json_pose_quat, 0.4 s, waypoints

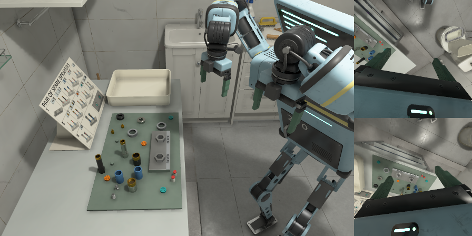R 367 -286 360, 0 0 -100, 0 100 0, 110. L 431 23 450, 0 0 -100, 0 100 0, 110. Base. Camera 966 331 912, -44 -63 -64, -82 57 0
{"right": {"position": [0.367, -0.286, 0.360], "rotation": [0.001, 0.000, 1.000, 0.000], "gripper": 0.110}, "left": {"position": [0.431, 0.023, 0.450], "rotation": [0.001, 0.000, 1.000, 0.000], "gripper": 0.110}, "base": [0.000, 0.000, 0.000]}

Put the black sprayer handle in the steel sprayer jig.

{"base": [0.057, -0.018, 0.229]}
